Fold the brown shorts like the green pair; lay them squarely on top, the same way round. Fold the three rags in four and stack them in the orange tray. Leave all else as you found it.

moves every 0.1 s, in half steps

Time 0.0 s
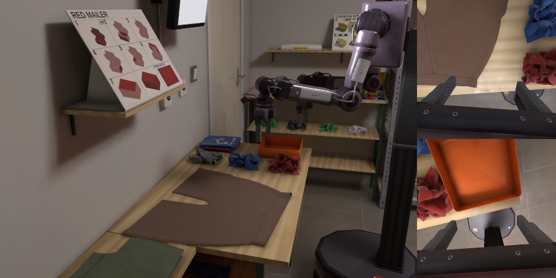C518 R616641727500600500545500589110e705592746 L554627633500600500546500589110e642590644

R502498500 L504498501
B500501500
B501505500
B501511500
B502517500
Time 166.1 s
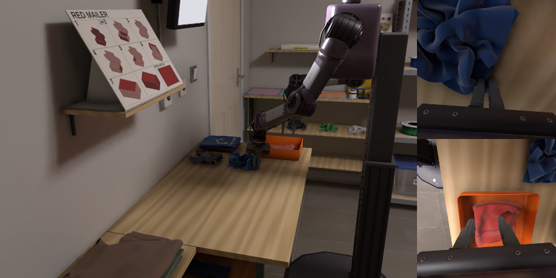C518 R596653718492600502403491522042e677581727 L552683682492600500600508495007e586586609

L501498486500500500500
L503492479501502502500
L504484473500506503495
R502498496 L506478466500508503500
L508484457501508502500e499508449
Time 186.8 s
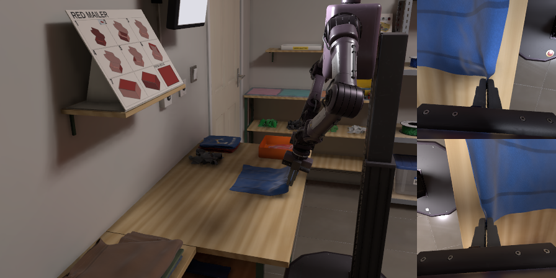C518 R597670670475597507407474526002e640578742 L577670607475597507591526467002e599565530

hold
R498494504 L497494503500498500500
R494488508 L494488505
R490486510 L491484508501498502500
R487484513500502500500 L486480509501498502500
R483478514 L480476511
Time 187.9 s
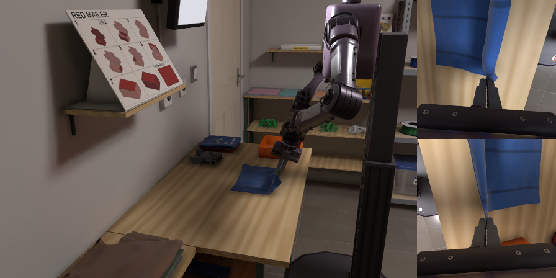C518 R585661677473596507408472528002e646577743 L566661614474596508592528472002e598567531

R448486519 L449488516
R444488517 L445488515
R444492517 L443490513
R445494515 L446494513
R447500515500500497500 L449502514499498498500
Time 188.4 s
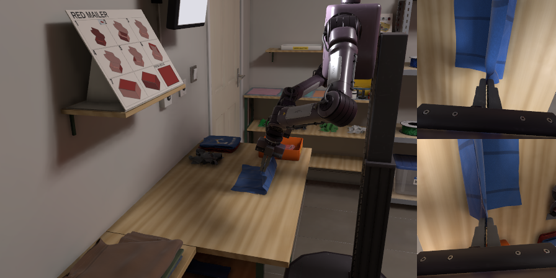C518 R569658681474596507408473528002e644582737 L550658618474596508592527472002e597574538

R449508516 L449510514497498497500
R452520517499500496500 L452520514499500496500
R453528515499500496500 L455528514498500494500
R457534514499502496500 L458534512498500494500
R462538513501500494500 L462536511499500496500
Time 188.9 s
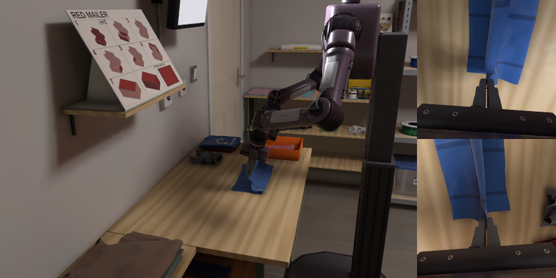C518 R555665686478597506407477528002e635585730 L536665622478597507593522472002e592581550

R468534511499500496500 L468534508499500496500
R472532510499500496500 L472532507499500496500
R476530509499500496500 L477530506497500497500
R481528508499500496500 L479528507497500497500
R482526507499500496500 L484526506499500496500
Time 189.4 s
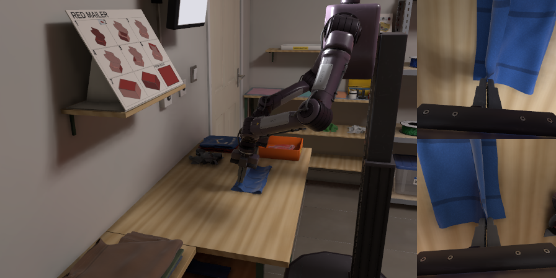C518 R547674688483598504406482529002e626585725 L528674625483598505594518472002e586584559

R487526506499500496500 L487524503499500496500
R490522503500500497500 L490522500497500497500
R493518504500500497500 L493518501
R495514504 L493514501499500498500
R495512504 L496510501
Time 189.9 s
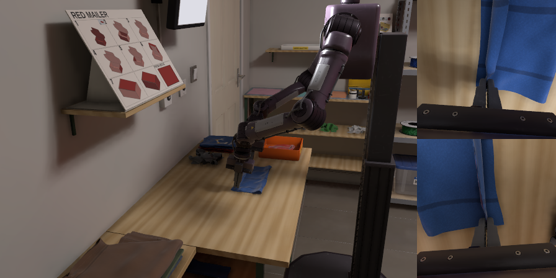C518 R544680689486599503405486529002e621585721 L525680626486599504595515472002e583585565

L498504501
hold
R504498502502500499500
hold
hold
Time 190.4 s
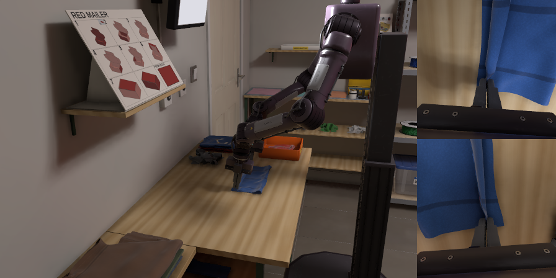C518 R544681689487599504405486529002e620585720 L524681626486599504595515472002e582585566

R498500504500500500518 L503500497499500498518
R495498504500500500522 L506500498500500500522
R493496504501500502500 L500496500
R491494505501500504520 L493494501501500504524
R485494504501500507500 L481490508501500507500
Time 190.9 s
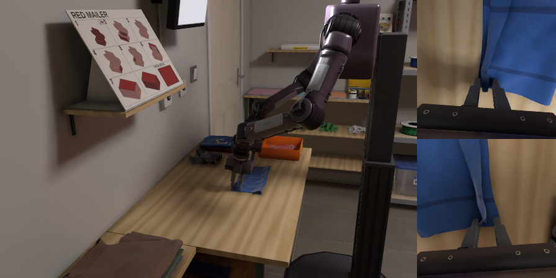C518 R542681690485599504405485529025e619584720 L524681626485599505595516472026e582584565

R478494505502500509500 L475488510501500507503
R477490506503500510500 L476484509502496506500
R481486505503500510505 L484484503504494505500
R491484505 L492480499503492503500
R500480503501502504500 L496478498503488500503
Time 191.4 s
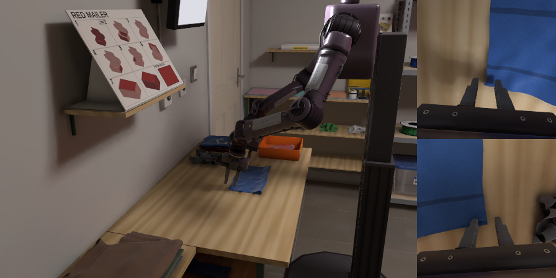C518 R536678692478597506407477528030e619583722 L518677627480598506595521476029e581584565

R504474502500504503500 L500476500503486500500
R507470505498504501504 L502476499503488500500
R507466505 L500474500503488500500
R511466507500502500500 L500474500502488499500
R519474513499502498500 L506484498503484497500
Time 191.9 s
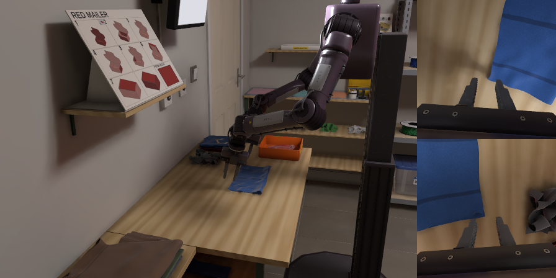C518 R538670693476597507408476531034e623584726 L517670627480598506597521489032e583585564

R528484518 L511494494502478496504
R535488523500500497500 L514498491502472496500
R539488525499500496504 L515498493502468496500
R539486528499500496500 L516498494502468496500
R541486528499500496505 L515498493502468496500
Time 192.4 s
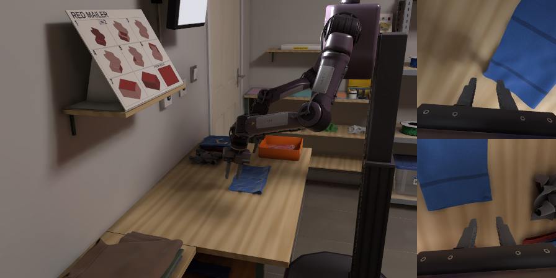C518 R547666699479598506408479532035e631583731 L521670625483598503597517515036e588587566

R541486528499498496500 L515498490502468496500
R540486527e522490523 L515498493502468496503
R539486528499500496500 L515498493502468496500
R540486529499500496503 L515498493502468496500
R540486527499500496500 L514498491502468496500
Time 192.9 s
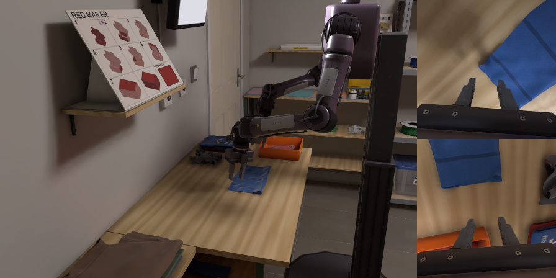C518 R557662707483598505407482531042e639581737 L524669623487599500588512545039e595590569

R542486525 L516498492502468493500
R540486527499500496500 L516498492502468493500
R540488527499498496503 L515498493502468496503
R540486527499498496500 L515498493502468496500
R540486527 L515498493502470496504
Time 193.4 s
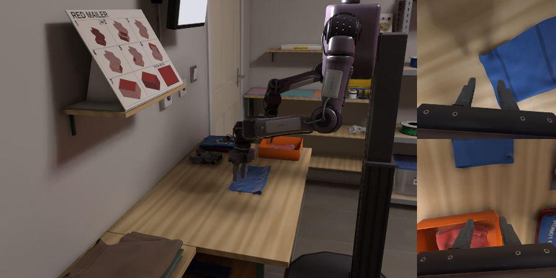C518 R568658714486599504406486530045e648577743 L528669621492600499571506571039e601592573

R540486527500500497500 L515498493502468496500
R539486525499500496503 L515498490502468496500
R537486526499500496500 L515498493502470496500
R536488525499500496500 L513498494502472496500
R533490522 L513498494502474496500
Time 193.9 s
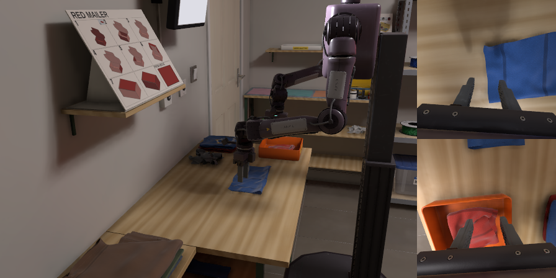C518 R579655722490599503405489530048e655572749 L532669619497600499547502588043e608594577

R528490518499500498500 L511498494502476496503
R524490514 L509498495502480499500
R520490512500500497500 L508498494502484499500
R518494509 L506498495500488497500
R512496505 L505500496500492497500
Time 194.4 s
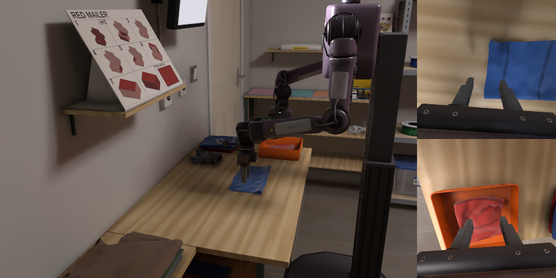C518 R585653726491600502405491530048e659567752 L534669618500600500530500595046e611594580

L503500497500496500500
hold
hold
hold
hold
R502498499
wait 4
R502498496 L499500496
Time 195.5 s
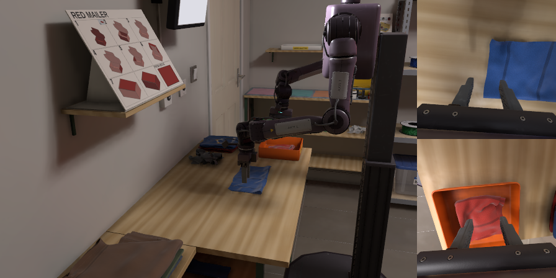C518 R586653727492600502405491531048e660566752 L534669618500600500529500596046e611594580

hold
hold
hold
L501518504503500500500
L500538510506500498497
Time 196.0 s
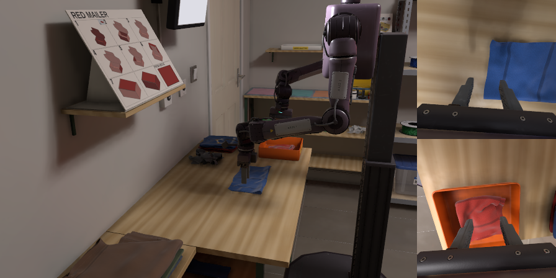C518 R586653726492600502405491530048e660566752 L534671618500600500529500596046e611594580

L499546511506498498500
L499546514507498499500
L501534507
L503520500
L502514499
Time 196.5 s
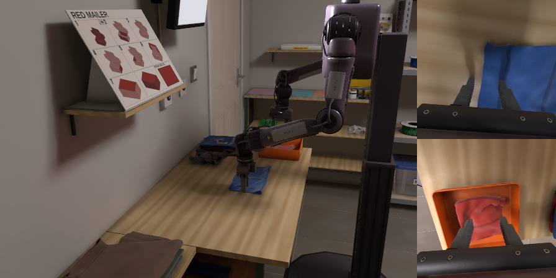C518 R585653727492600502405491531048e660566752 L534681621501600504528495596043e606594580

L502514499
L502512499
L499506498
L500504497
hold
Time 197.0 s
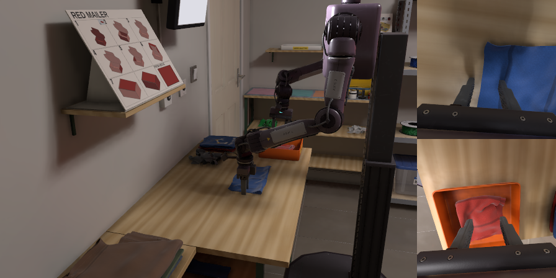C518 R586653727491600502405491531048e660566752 L534683621501600504528496596043e605594580

hold
L500504500502500499495
L501504502503500500489
L503504503503502500500
L504504507504502499488
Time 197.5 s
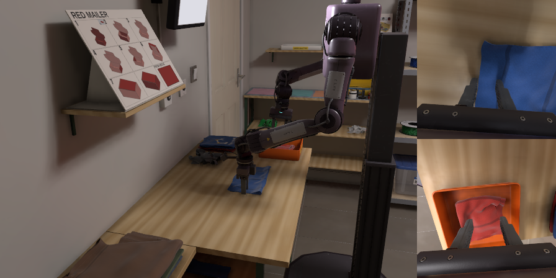C518 R586653726492600502405491530048e660567752 L533683621501600505528495596033e605594580

L506504511
L506504511504500499492
L506504511
L508504506504500499493
L508504509506500498500
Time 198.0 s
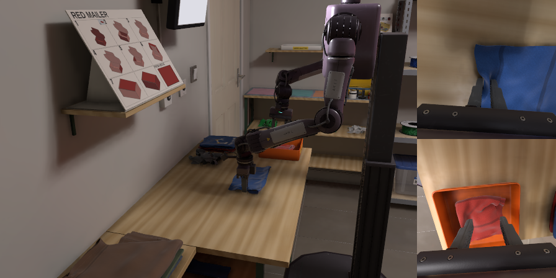C518 R586653727492600502405491531048e660567752 L534683624502600508528492596013e605594581

L507504505506500498496
L507504505506500498500
L507504505506500498495
L507504505509500498500
L505504503
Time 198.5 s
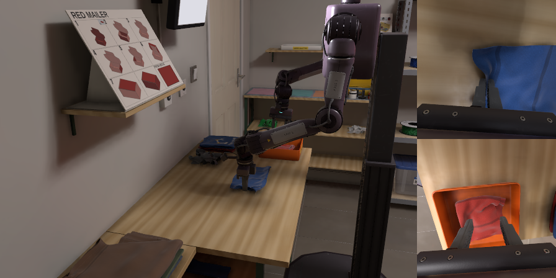C518 R586653727492600502405491531048e660566752 L534683625503599513528486595003e606594583

L506504501503500497500
hold
L504504499500500500490
hold
hold
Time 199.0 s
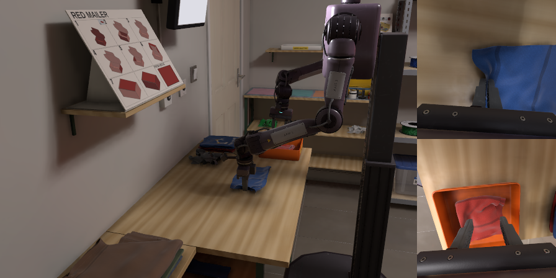C518 R586653726492600502405491530048e660566752 L534683625504599514528485595003e606594584

L505494503
L506482508497500500500
L507468512496500501500
R502498499 L510458518494500502500
L510454525494500502500
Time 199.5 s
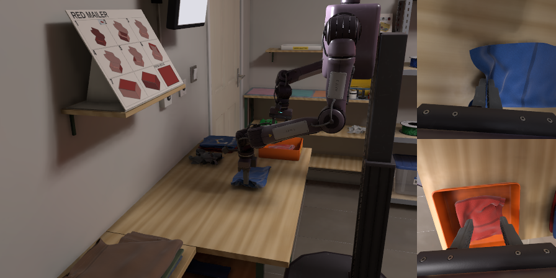C518 R585653727492600502405491530048e660566752 L536676629503599511528489595003e609595584

L511452529493500501500
L510454534491500502500
L511458535490500503500
L512462537491500502500
L511468535493500501500
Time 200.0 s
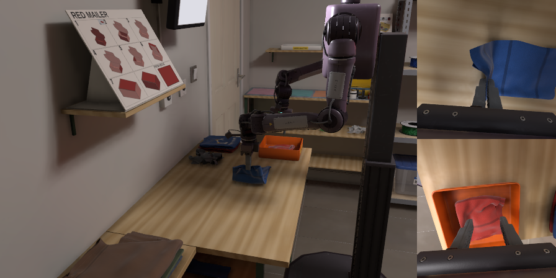C518 R585653727492600502405491531048e660566752 L539665638501600503528497596003e610595586

L509476526494500502500
L507484518496500501500
L505492509
hold
hold
hold
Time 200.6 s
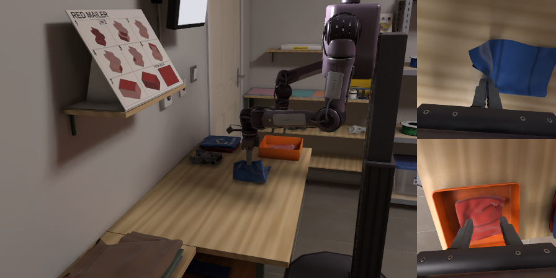C518 R585653727492600502405491530048e660566752 L540661643500600500528500596003e609595588

hold
hold
B500496500
B500486500
B500473500
L504496505498500501500 B500463500
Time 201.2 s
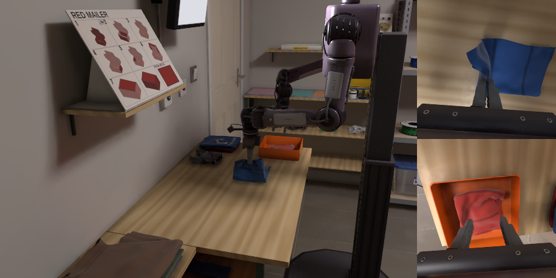C518 R587652733492600503405491530048e661566758 L542662650501600501528499596003e611595593

L505496509 B500459499
B500462499
B500472500
B500488500
hold
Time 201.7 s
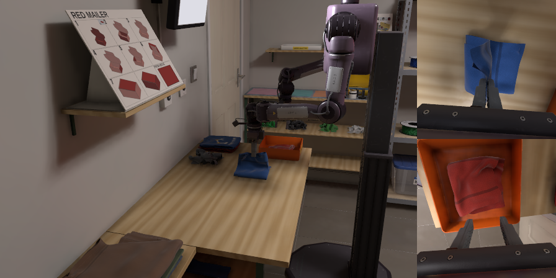C518 R593653750491600502405491531048e667567774 L548661667500600499528501596003e616595609

hold
hold
hold
hold
hold
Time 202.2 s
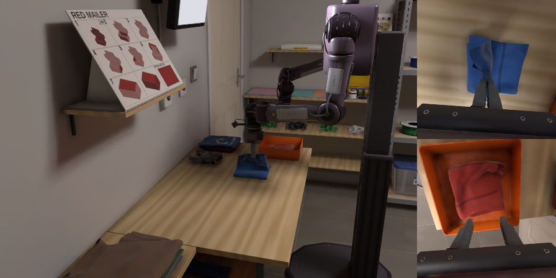C518 R593653748492600502405491531048e667566773 L547661665500600500528500596003e615595609

hold
hold
hold
hold
hold
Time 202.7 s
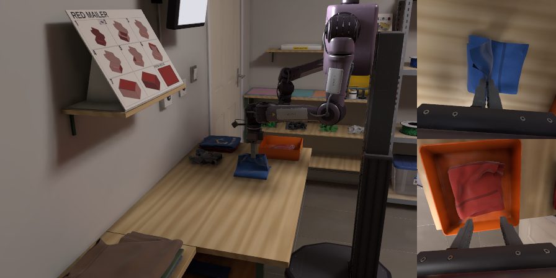C518 R592652748492600502405491531048e667567774 L547661664500600500528500596003e616595609

L504502507496500501500
L504510515491500502500
L507518520487500503500
L508524525484500506500
L509528529482500507500
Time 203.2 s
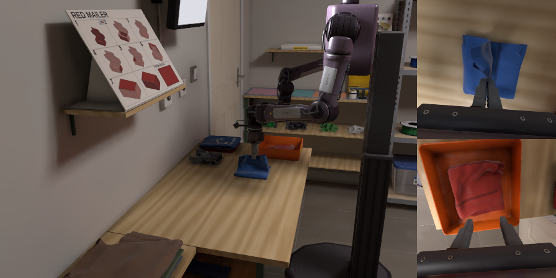C518 R592653748492600502405491531048e667567774 L548665670497599490528510595003e608594609

R502498499 L510532531484500506500
L511536532485500504500
L511536529488500505500
L509534526493500504500
L508530519494500502500
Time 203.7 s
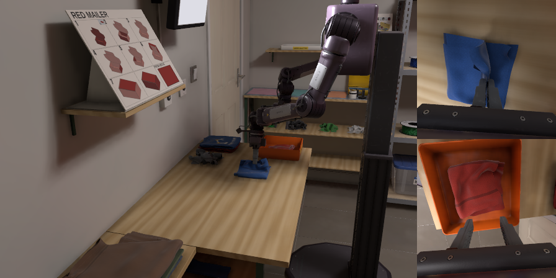C518 R592653748492600502405491531048e667566774 L551676679493597476527525593003e598591618

L507524515494502502500
L505516509496500501500
L503506503
L503500500500500500500
hold
hold
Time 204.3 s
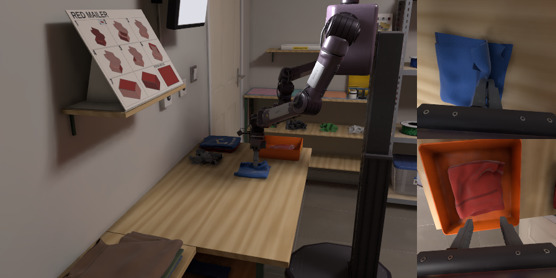C518 R593652748492600502405491531048e667566774 L551679681492596474527528592003e596589623

hold
L500498497503500500517
L500498497504500499521
L503498500506500498500
L505496506509500498519
L506496511509500498500
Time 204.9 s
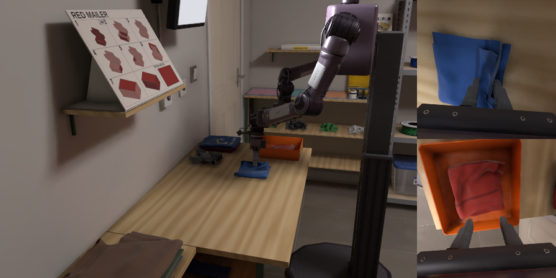C518 R592653748492600502405491531048e667566774 L551679682494597477527524593025e597590622

L506498516509500498500
L508498522513500497500
L509496524515500496500
L509494524515500496500
L508492522515500496503
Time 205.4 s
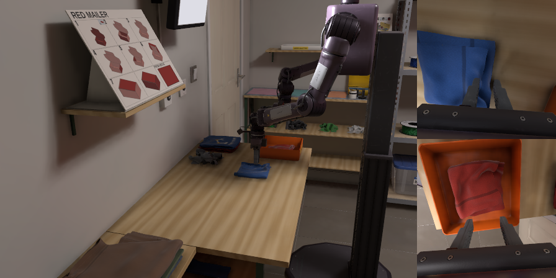C518 R592653748492600502405491531048e667566774 L553678688497599490528511595025e600591622

L508488519515500496500
L507482515515500496505
L504476507510500497500
L502474499504500499507
L501468494
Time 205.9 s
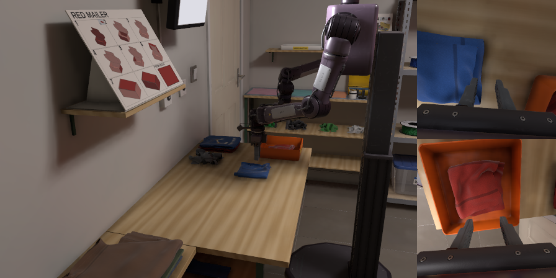C518 R593653748492600502405491531048e667566774 L555674692500600500528500596032e604592621

L500462490
L498462488
L497464487
L500472487
L498480488500500500503
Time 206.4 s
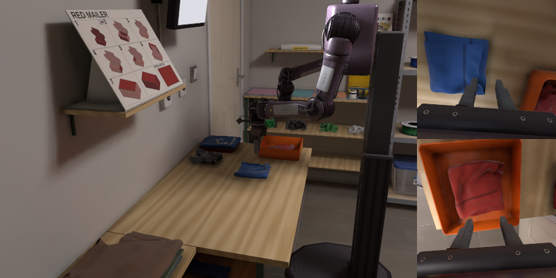C518 R593653748492600502405491531048e667566774 L554664689500600500528500596032e607593619

L499488493
hold
hold
L502500499500500500503
L502498499
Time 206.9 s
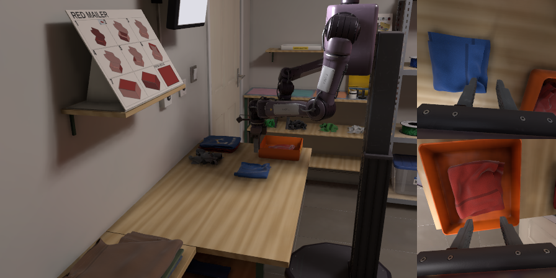C518 R592653748492600502405491531048e667566774 L554663689500600500528500596035e608593619

hold
hold
hold
R497498487 L498496486500504500500
R492498475499500498500 L495492473500508500500
R489498462500500497500 L492488460500510500500
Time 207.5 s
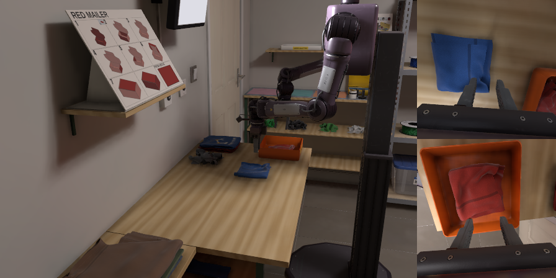C518 R592652746492600502405492531048e665568773 L553662686500600500531500595035e609594617

R485500450500500497500 L490484451500512500500
R479500440499498496500 L487482438500514500500
R476500434498498494500e437526477 L484480428500518500500
R472500429498500494500e422514484 L482482422500522500500
R470502429499500493500e417510481 L481482417500524500500
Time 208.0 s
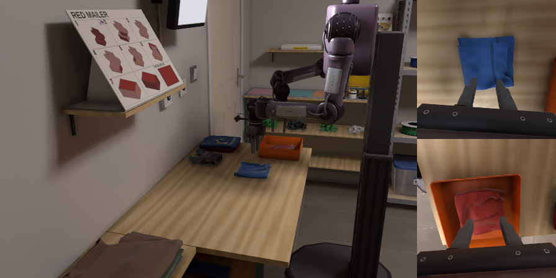C518 R585653730496600501405496530048e651575767 L549657669500600500546500589035e615595611

R468504427e418506477 L478482417500526500500
R468506430e424502477 L476484418500528500500
R469512435e432498478 L476486421500530500500
R470518442500500503500e441496479 L478488427500528500500
R481512464e464496485 L487492456498518501500
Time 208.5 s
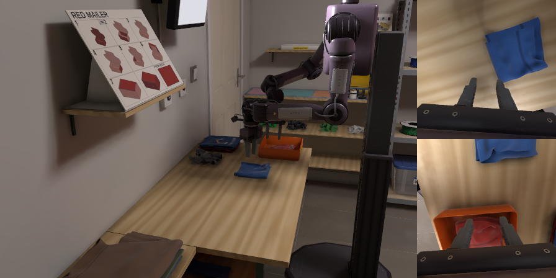C518 R576656711498600501405498530048e632576761 L542653647500600501568499573035e620595611

L497498487
R502500499 L500498497500502500503
R490514482500500503500 L494494474500510500500e503502503
R473534458501500504500 L482490444500524500500e501502504
R462548445502500506500 L476490427500532500500e489500509
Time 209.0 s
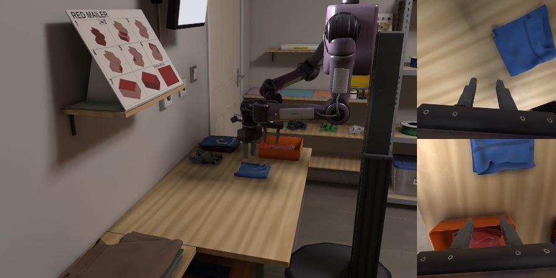C518 R572661706496600501405496530048e628577756 L539652639500600500576500564035e621595612

R460554442502500506500 L470490423500532500500e479500509
R462556451502500506500 L474494431500530500500e475500508
R468554462502500506500 L477494441498526501500
R477542472 L484494456498520501500
R485530482501500504500 L490496469500516500500
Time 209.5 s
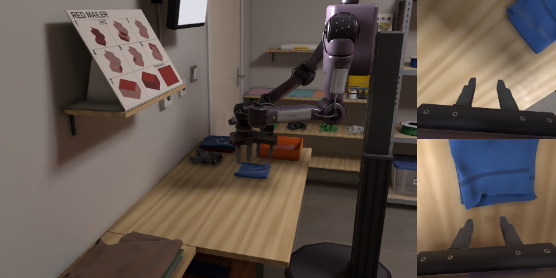C518 R563675694493600503405492530048e620580743 L532650622500600500590500543038e616594614

R492524491 L497498484
R497520497 L499498496
R501518502498500501500 L500496500498500501500
R503518500
R503514500 L503498500
